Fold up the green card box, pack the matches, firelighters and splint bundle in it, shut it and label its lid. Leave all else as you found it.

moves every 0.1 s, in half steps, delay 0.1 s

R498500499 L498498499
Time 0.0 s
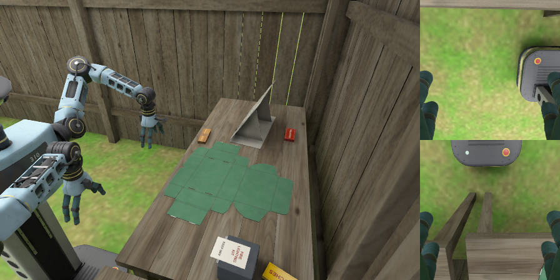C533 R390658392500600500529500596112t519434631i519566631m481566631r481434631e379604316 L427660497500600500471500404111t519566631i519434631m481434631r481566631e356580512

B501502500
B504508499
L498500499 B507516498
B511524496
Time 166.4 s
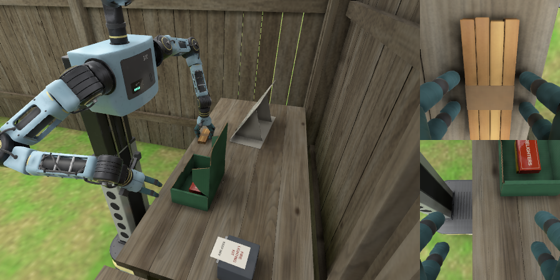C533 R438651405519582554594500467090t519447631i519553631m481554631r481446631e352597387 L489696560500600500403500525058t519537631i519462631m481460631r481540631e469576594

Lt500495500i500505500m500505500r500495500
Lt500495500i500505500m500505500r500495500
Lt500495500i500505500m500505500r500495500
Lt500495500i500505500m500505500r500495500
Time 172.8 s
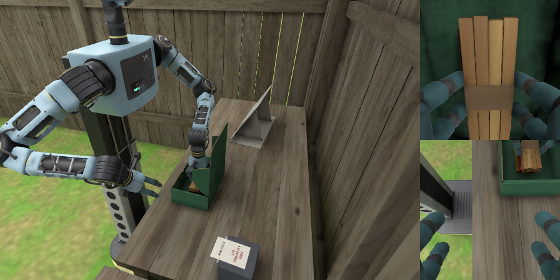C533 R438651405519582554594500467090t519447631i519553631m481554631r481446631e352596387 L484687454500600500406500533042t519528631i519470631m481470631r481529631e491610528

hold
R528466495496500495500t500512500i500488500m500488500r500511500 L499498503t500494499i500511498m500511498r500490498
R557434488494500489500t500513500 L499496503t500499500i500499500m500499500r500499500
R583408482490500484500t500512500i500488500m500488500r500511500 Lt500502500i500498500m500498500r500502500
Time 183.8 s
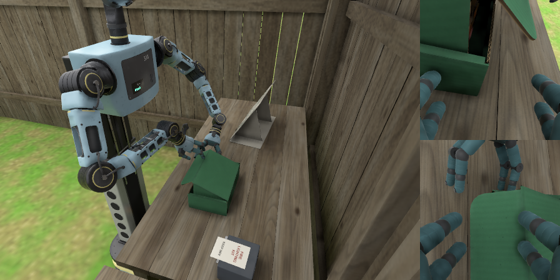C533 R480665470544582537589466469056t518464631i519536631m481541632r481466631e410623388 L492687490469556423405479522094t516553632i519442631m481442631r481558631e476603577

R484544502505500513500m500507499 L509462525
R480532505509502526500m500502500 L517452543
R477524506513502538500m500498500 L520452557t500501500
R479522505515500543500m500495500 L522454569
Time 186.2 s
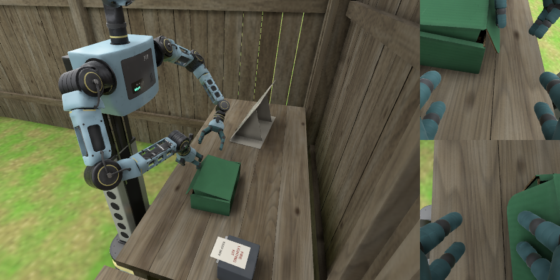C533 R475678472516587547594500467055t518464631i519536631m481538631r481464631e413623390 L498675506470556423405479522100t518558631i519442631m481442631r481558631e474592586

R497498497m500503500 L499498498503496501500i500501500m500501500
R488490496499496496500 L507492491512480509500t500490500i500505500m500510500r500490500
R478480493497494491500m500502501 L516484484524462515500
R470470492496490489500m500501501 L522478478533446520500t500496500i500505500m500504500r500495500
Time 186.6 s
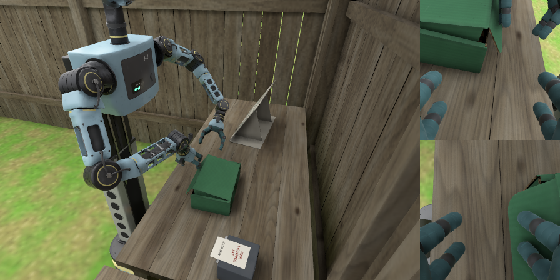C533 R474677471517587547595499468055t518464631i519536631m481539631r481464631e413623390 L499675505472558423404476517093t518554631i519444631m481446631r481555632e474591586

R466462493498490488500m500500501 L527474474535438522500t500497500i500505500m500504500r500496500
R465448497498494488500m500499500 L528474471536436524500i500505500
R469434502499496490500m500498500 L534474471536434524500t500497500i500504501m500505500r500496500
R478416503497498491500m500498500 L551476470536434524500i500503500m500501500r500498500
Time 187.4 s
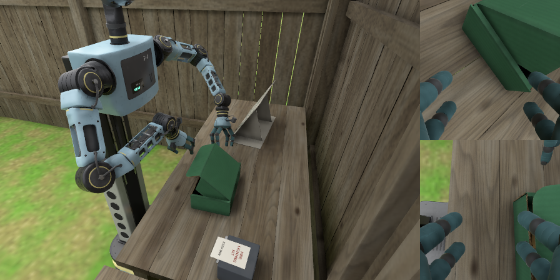C533 R468654471526586544595485472055t518464631i519536631m481537631r481464631e411620384 L515670497500582443427461444077t518547631i519453631m481454631r481546632e480584585

R575410478491500469500 L625498452537436521500
R598442470489500463500 L617502434532444519500
R605470467489500463500 L604508415526454514500
R580490474493500473500 L586514394521466512500e563530353
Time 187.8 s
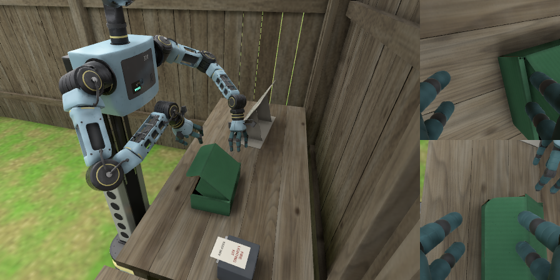C533 R481641467540582540591469474055t518464631i519536631m481536631r481464631e418618384 L535670489505592461454468417080t518548631i519452631m481452631r481548631e491589572

R545498484 L566522379515474507500e551526344
L535530371512482504500
L507538368507488502500
L481546367504492501500
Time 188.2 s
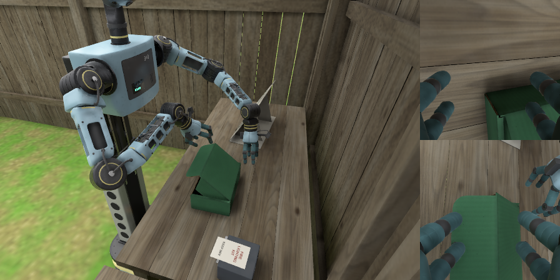C533 R489641465547580538588460475055t518464631i519536631m481536631r481464631e421617383 L546674471505595470467473409080t518548631i519452631m481452631r481548631e500593548

R498500501499500498500 L464550373
L465540406
hold
L486510479
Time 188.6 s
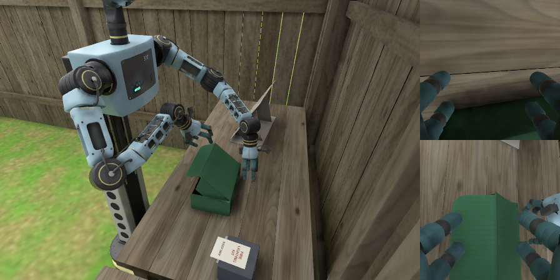C533 R489641464548579538588459475055t518464631i519536631m481536631r481464631e421617383 L542681453506596472470475408080t518548631i519452631m481452631r481548631e499598528

hold
hold
hold
hold
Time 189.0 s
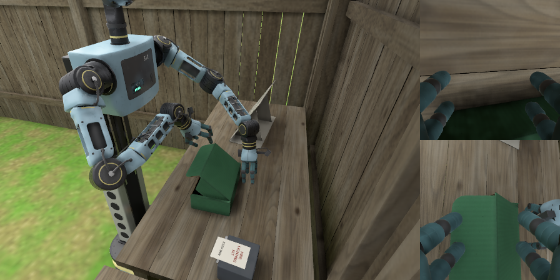C533 R489641465548579538588459475055t518464631i519536631m481536631r481464631e421617383 L541682451506596472470475408080t518548631i519452631m481452631r481548631e499599526

hold
R496498499
R494496500 L494500502
hold
hold
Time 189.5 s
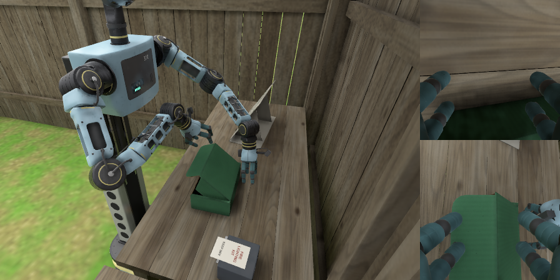C533 R489641464548579538588459475055t518464631i519536631m481536631r481464631e420617383 L541682451506596472470475408080t518548631i519452631m481452631r481548631e499599526

L498498501
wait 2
R500516500501500502500 L489508500
R504532499 L478516499
R506546498501500504500 L473522501
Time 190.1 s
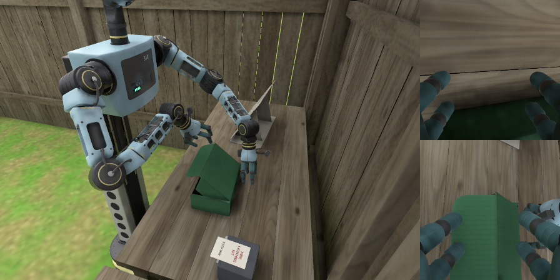C533 R489641464547579538588460475055t518464631i519536631m481536631r481464631e420617383 L541682451506596472470475408080t518548631i519452631m481452631r481548631e498599526

R506552498 L475518500
R504552499500500500500 L477514502
R504554499498500494500 L480510505
R506554498497500486500 L485504505
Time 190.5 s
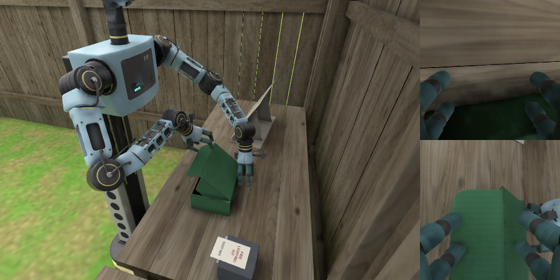C533 R490649464546580539589461475055t518464631i519536631m481536631r481464631e418618384 L537685451506596472470475408080t518548631i519452631m481452631r481548631e498601527

R508554497495500479500
R510552499495500479500e480506503
R516550497494500483500
R523544494498500494500
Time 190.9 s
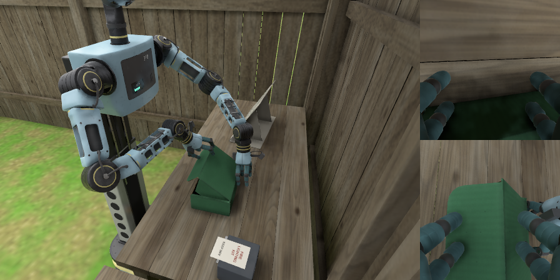C533 R492656464552577537585454475055t518464631i519536631m481536631r481463631e414619384 L536686452506596472470475408080t518548631i519452631m481452631r481548631e497601528

R527540493503500508500r500502500
R529534492505500515500r500503500
R527528493505500520500r500504500
R519520493503500516500r500505500 Lm500500499r500500499
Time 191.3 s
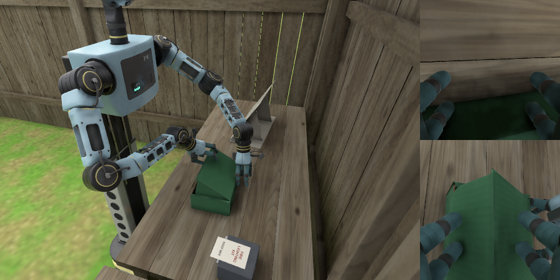C533 R496664463552577537585454475055t518464631i519536631m481536631r481461631e416619385 L535686452506596472470475408080t518548631i519452631m481452631r481548631e497601528

hold
Rr500506500
hold
Rr500507500 Lr500501500
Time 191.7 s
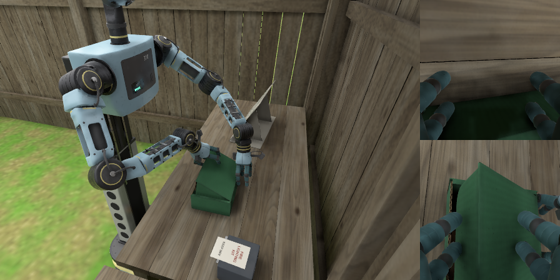C533 R498667462547580538588460474055t518464631i519536631m481536631r481461631e419619386 L536686452506596472470475408080t518548631i519452631m481452631r481548631e497601528

Lm500499500
R500502500500500500500r500508500
R501512502502500506500
R499524503504500511500r500508500
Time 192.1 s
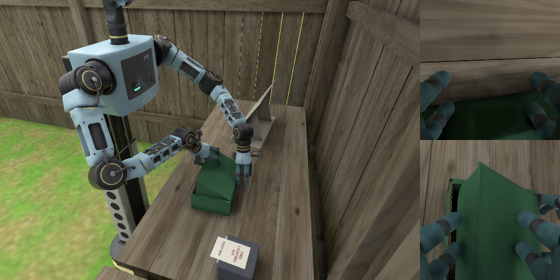C533 R498667462547580538588461474055t518464631i519536631m481536631r481462631e419619386 L536686452506596472470475408080t518548631i519452631m481452631r481548631e497601528

R495530504507500519500
R489528506507500525500
R482524508510500535500r500508500
R475518509512498540500m500498500
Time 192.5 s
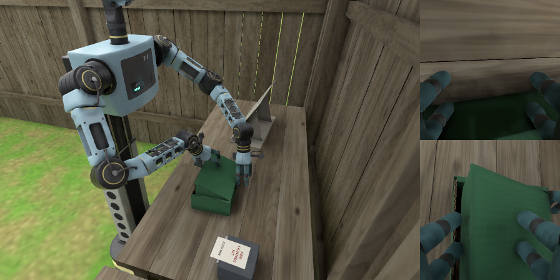C533 R497671462540582541591469473055t518464631i519536631m481538631r481463631e421619387 L536686452506596472470475408080t518548631i519452631m481452631r481548631e497601528

R479522507513498542500
R483532506511498543500m500491501 L498500501m500499501
R489540504511500537500m500486501r500498499
R495536504509500526500m500484501r500495500
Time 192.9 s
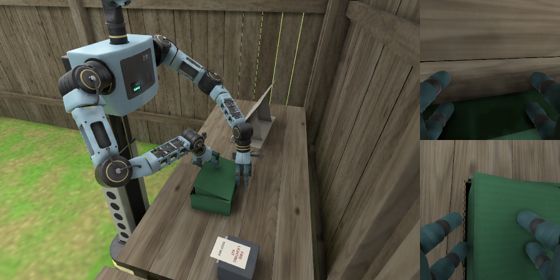C533 R494673463524586545595488473055t518464631i519536631m481546630r481470631e424618388 L535686452506596472470475408080t518548631i519452631m481452631r481548631e497601527

Rm500487500r500494500 Lm500501500
Rr500495500
Rm500490501
R492514503m500489501r500499500
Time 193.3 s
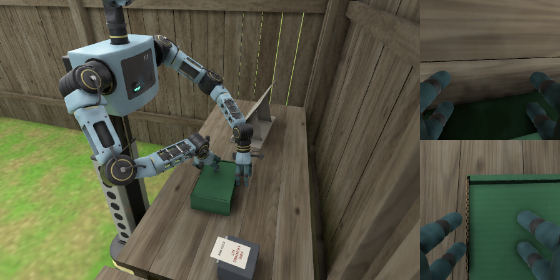C533 R494675463516586547596497472055t518464631i519536631m481538631r481465631e426618389 L535686452506596472470475408080t518548631i519452631m481452631r481548631e497601528

Rm500488500
Rm500487500
R492510503 L503496501t500496500i500504500m500504500r500494501
R492486501 L509474501
R492460494500500506500m500487501 L518450504499504498500i500504500m500504500r500495500e517474513
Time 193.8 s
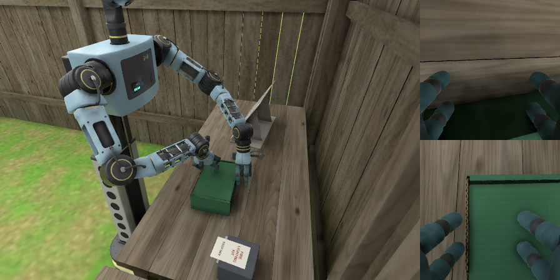C533 R494676463517587547596497472055t518464631i519536631m481538631r481464631e426619389 L535686451506596472470475408079t518548631i519452631m481452631r481548631e497601528

R494446464493504498500 L515430512496516495500t500496500i500504500m500504500r500496500e523466536
R496446427485508486500m500502500 L507422521492532490500t500496500i500505500m500504500r500496500e522464556
R494458392475512477500m500508500 L498420530490548484500t500496500m500504500r500496500e517466572
R495468370469516471500m500509500 L490424533486558479500t500496500i500505500m500504500r500496500e511468579
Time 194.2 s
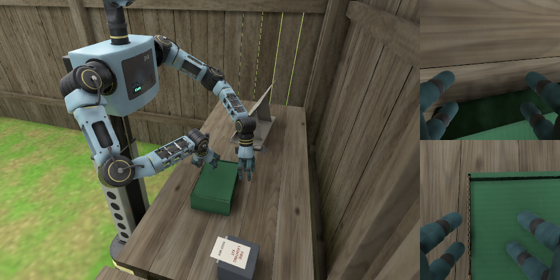C533 R494669459518588544596495471055t518464631i519536631m481526631r481464631e425617385 L538677453506595470463474411069t518543631i519457631m481457631r481542631e500597533

R495474360465516468500 L482440534486564477500t500496500i500505500m500504500r500496500
R496476355465518468500m500504500e435450429 L475458532486566477500t500496500i500505500m500505500r500495500
R495478353463516468500 L468476530486566477500t500495500i500505500m500505500r500495500
R495478353463518466500 L465490527486566477500t500495500i500505500m500505500r500495500
